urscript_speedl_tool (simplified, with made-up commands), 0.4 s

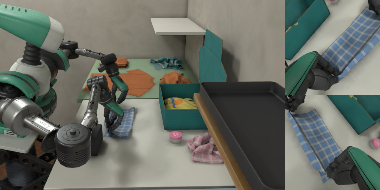R -143 573 1002, -29 96 -2, 87 27 41, 0, tips 15 42 124, 22 52 126, 5 51 125, -12 47 122, -27 49 109. L -137 576 1241, -29 96 -2, -90 -26 35, 0, tips 15 -39 125, 21 -54 126, 4 -48 126, -12 -47 122, -28 -49 109. Base. Camera 1418, 0 40 92, 100 0 0

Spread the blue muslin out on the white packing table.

right: speedl(in_tool([-0.010, 0.024, 0.026, 0.11, 0.03, 0.01]), a=5)
right: rq_move(255)
right: set_thumb([0.000, 0.000, 0.000])
right: set_index([0.000, 0.000, 0.000])
right: set_middle([0.000, 0.000, 0.000])
right: set_ring([0.000, 0.000, 0.000])
right: set_little([0.000, 0.000, 0.000])
left: speedl(in_tool([-0.008, -0.023, 0.025, -0.10, 0.04, 0.00]), a=5)
left: rq_move(255)
left: set_thumb([0.000, 0.000, 0.000])
left: set_index([0.000, 0.000, 0.000])
left: set_middle([0.000, 0.000, 0.000])
left: set_ring([0.000, 0.000, 0.000])
left: set_little([0.000, 0.000, 0.000])
set_base([0.000, 0.000, 0.000])
